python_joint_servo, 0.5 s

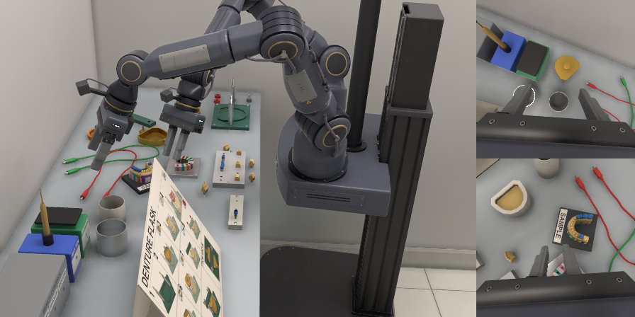R joints -26 57 26 89 129 -34 14, 445 209 842, 21 42 -88, 90 -43 1, 24. L joints 35 22 24 83 140 -48 24, 557 449 958, 41 18 -89, 41 -91 0, 81. Torso joints 427. Camera 78 1573 1640, 12 -86 -50, -99 -16 3
right.servo_j([-0.458, 1.000, 0.457, 1.548, 2.255, -0.586, 0.251])
right.gripper.move(0.024)
left.servo_j([0.611, 0.388, 0.412, 1.449, 2.437, -0.846, 0.417])
left.gripper.move(0.081)
torso.move(0.427)

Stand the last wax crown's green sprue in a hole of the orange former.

right.servo_j([-0.641, 1.078, 0.518, 1.532, 2.242, -0.598, 0.281])
